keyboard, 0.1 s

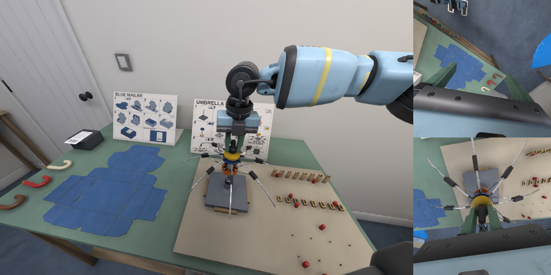R 84 285 337, 0 100 0, 100 0 -6, 25. L -513 65 78, 0 100 0, -98 0 -21, 110. Base. Head -12 36. Camera 1357, 0 59 81, 100 0 0

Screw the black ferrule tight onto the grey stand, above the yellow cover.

R> e13 x25
